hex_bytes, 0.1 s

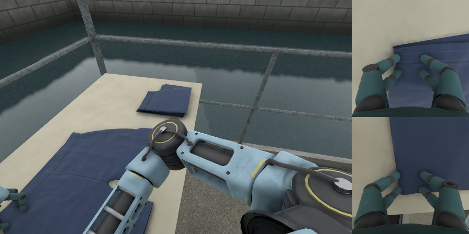R -162 584 -4, 1 100 0, 30 0 95, 39, tips 19 -28 131, 19 28 131, -19 28 131, -19 -28 131. L -528 582 196, 0 100 0, 37 0 93, 40, tips 19 28 131, 19 -28 131, -19 -28 131, -19 28 131. Base. Head -36 41. Camera 600, 0 66 75, 100 0 0

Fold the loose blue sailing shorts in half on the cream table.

800800819800800800A4F8008008008007FC80C80080080080080080080080080D800800800A39800800800800800800800800800800800800800800800800800
